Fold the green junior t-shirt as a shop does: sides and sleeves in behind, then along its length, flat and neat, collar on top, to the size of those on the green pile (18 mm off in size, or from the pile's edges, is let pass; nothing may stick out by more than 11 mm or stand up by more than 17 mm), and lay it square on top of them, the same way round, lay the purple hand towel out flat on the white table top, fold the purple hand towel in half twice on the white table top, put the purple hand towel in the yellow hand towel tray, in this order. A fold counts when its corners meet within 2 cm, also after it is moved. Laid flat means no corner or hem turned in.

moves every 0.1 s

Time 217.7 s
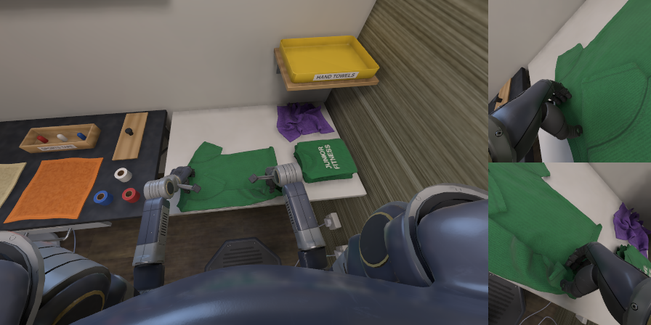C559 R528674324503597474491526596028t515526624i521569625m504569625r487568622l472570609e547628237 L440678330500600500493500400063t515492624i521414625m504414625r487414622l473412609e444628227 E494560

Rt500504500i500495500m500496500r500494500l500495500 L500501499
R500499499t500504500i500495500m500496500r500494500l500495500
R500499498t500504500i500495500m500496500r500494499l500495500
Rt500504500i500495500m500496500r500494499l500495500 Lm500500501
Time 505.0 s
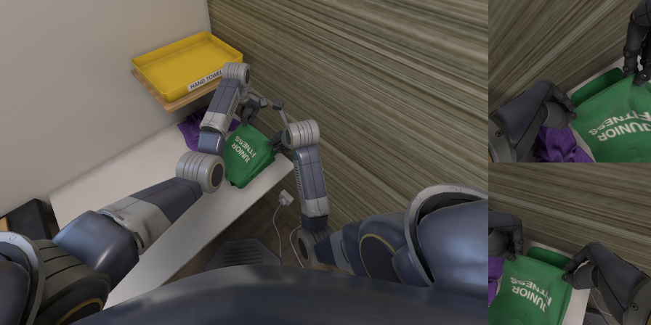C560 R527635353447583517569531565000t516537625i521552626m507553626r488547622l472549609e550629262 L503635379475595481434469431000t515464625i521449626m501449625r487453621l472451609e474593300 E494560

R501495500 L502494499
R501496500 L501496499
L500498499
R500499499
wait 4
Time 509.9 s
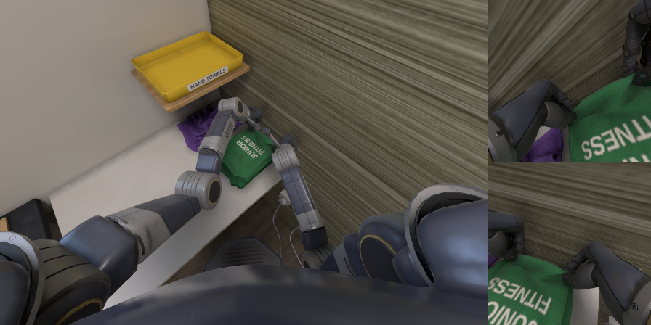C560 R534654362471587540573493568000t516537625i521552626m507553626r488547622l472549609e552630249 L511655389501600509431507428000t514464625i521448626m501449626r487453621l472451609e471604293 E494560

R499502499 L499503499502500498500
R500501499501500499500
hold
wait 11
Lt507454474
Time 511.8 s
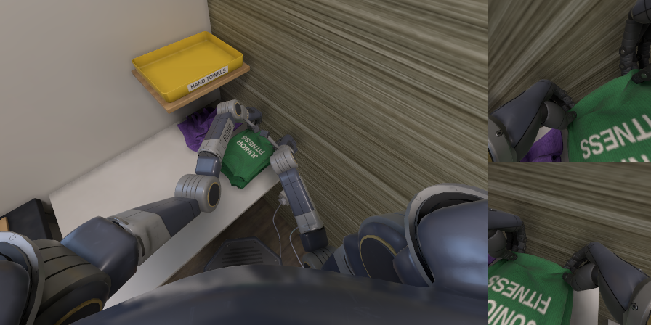C560 R535654363474587542572489568006t515538623i521558626m505560625r487561622l471562610e552629249 L512655389504599511431511428008t515463623i521442625m503440625r487439622l471439610e471606291 E494560

R500497500502500499500t499481500i500517498m498515499r501509499l501511499 L500498500502500498500t500517501i500483499m502484500r501489499l501489499
R500497500502500499500i500510500m499508500r501506500l501507499 L500498499t500516501i500489500m501492500r501494500l501493499
R500497499501500498500t500496500i500503500m500502500l501504499 L500498498501500499500t500511500i500497500m501498500l501495499
R500497499502500498500 L500497499501500499500t500508500i500501500m500501500
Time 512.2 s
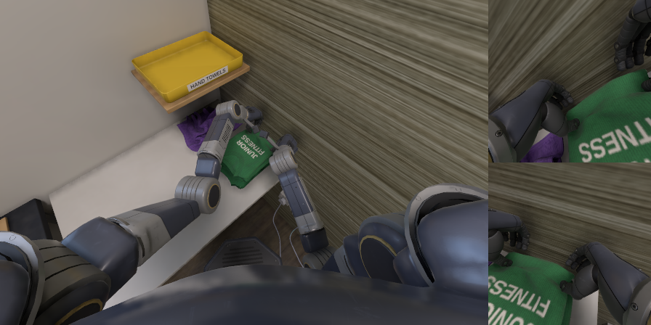C560 R535653363476587544572486568033t515522624i521571625m504571625r488569622l472572609e552629248 L512654389505599513431513429036t515480624i521428625m504429625r488430622l472428609e471606290 E494560

R500497499t500501501i500498500m500499500 L500497499502500498500i500502500
R500497499501500499500i500499500 L500496499t501502500
R500496499501500498500 L500496499502500499500t501500500
R500495499 L500495499t501499500
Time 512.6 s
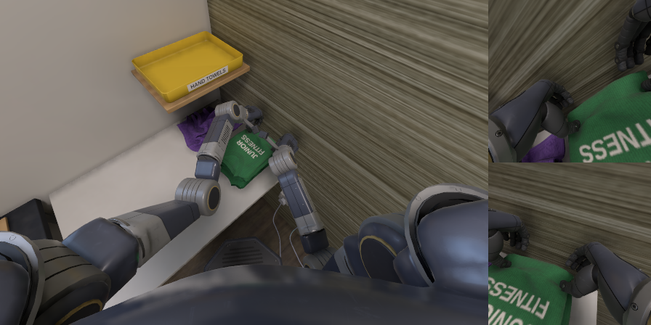C560 R536652363478586545572483567032t515523625i521570625m504570625r488570622l473572609e552629248 L512653389507598516432516429037t515482624i521430625m504430625r488430622l473427609e471607289 E494560

R500493499500500501500 L499493499500500500500t500496500
R500490498498500502500 L499491499498500502500t500495500e505494505
R500488497497500503500 L498489499497500504500
R500488497496500505500 L499487499496500505500
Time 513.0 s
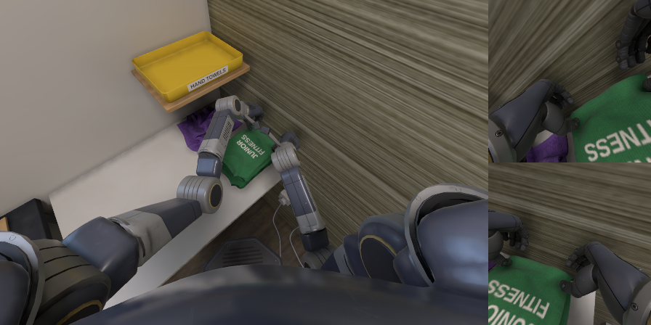C560 R536648362474587542572489568032t515523625i521570625m504570625r488570622l473572609e552629249 L512649389503599513431511428032t516477624i521430625m504430625r488430622l473427609e472606290 E494560

R499487497495500505500 L497486498496500506500
R498487496495500505500 L496487498495500506500
R498488495495500506500 L495488497494500506500
R497488494494500506500 L495487497494500505500
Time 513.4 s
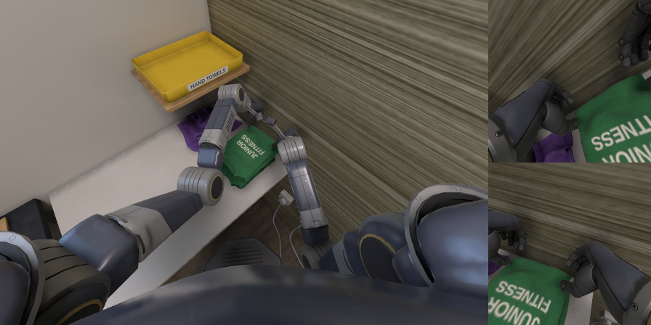C560 R535643360467587535573500568032t515523625i521570625m504570625r488570622l473572609e551630253 L510643388494600504431499428032t516477624i521430625m504430625r488430622l473427609e473601294 E494560

R496489494494500505500 L494488496494501505500
R496489494494500505500 L494489495494501506500
R496491494494500505500 L494490495495500505500
R496492494495500504500 L494492496496500504500
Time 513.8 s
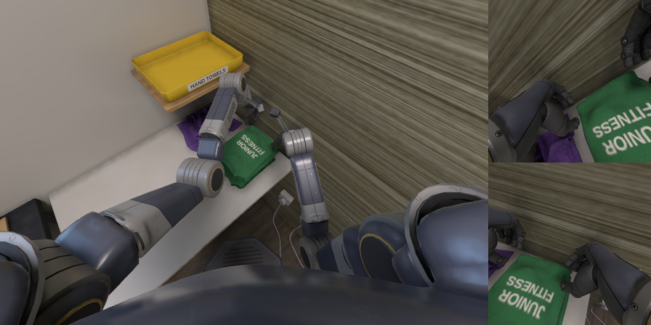C560 R533638358460587527573512568032t515523625i521570625m504570625r488570622l473572609e551629257 L507639386487599496431488429032t516477624i521430625m504430625r488430622l473427609e474596298 E494560

R496494494496500503500 L494494496496501504500
R496496496497500503500 L495495496497501503500
R498498497 L497497497
R499499498 L498499498500500501500
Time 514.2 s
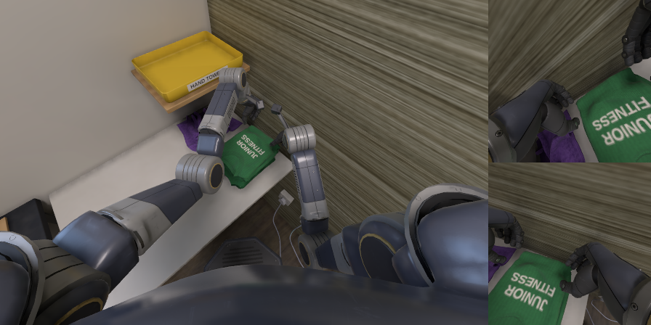C560 R532637356457587524572517567032t515523625i521570625m504570625r488570622l473572609e550629260 L505638385483598493430483430032t516477624i521430625m504430625r488430622l473427609e474594299 E494560

hold
hold
L496498495500500499500
L492497491
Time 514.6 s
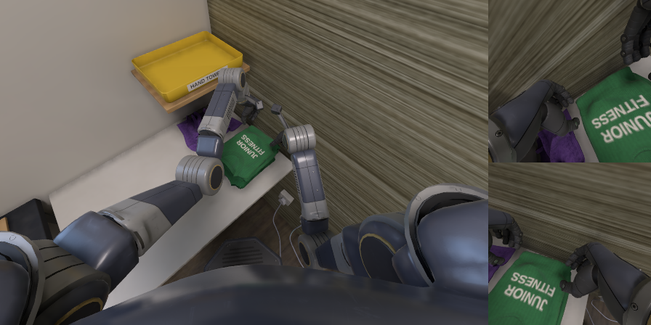C560 R532637356457587524572517567032t515523625i521570625m504570625r488570622l473572609e550629260 L504637384483598493431483430032t516477624i521430625m504430625r488430622l473427609e473595299 E494560

L488497488
L486496487501500499500
L484496486
L483497484501500499500
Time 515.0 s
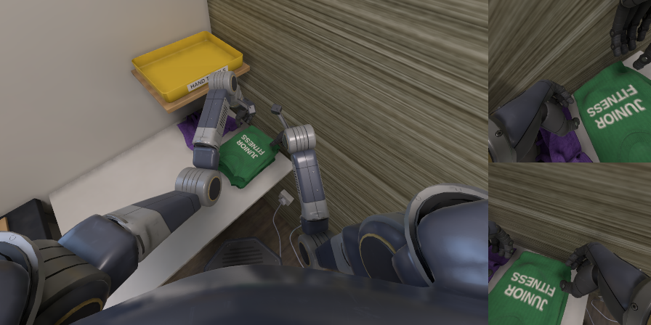C560 R532637356457587524572517567032t515523625i521570625m504570625r488570622l473572609e550629260 L498636379484599494430485430032t516477624i521430625m504430625r488430622l473427609e472602294 E494560

L481498483501500499500
L480499482501500498500
L480500480501500498500
L480501477502500498500
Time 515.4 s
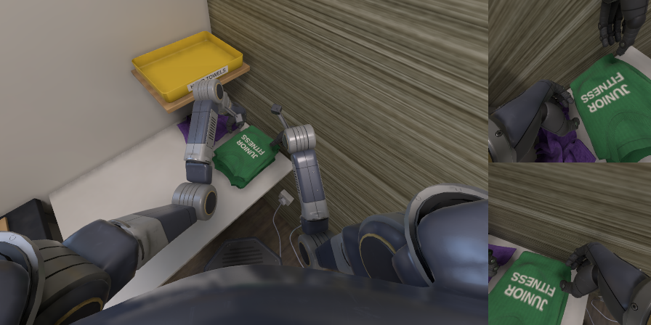C560 R532637356457587524572517567032t515523625i521570625m504570625r488570622l473572609e550629260 L490636371487599497430489430032t516477624i521430625m504430625r488430622l473427609e468610287 E494560

L480502475502501497500
R499499499 L479503473501501497500
R496499500500500498500 L479504472500500497500
R492499500500500495500 L480504472501500497500
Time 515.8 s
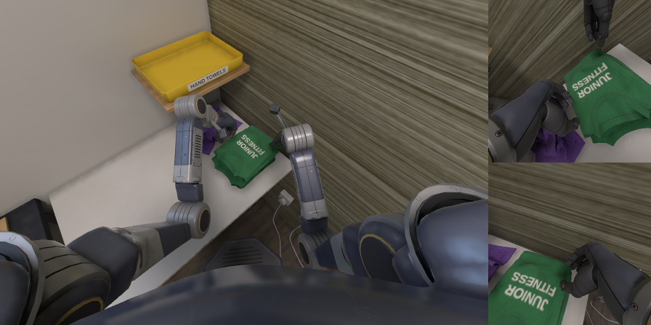C560 R531637357459588524572516567032t515523625i521570625m504570625r488570622l473572609e550629260 L481637359492600499429494430032t516477624i521430625m504430625r488430622l473427609e464619277 E494560

R490499500499500494500 L479505472501501497500e492513476
R488499502499500493500 L479505471501501497500
R488499505499500492500e500498518 L480506471501501497500
R489500507498500492500e499497521 L480508471501501497500
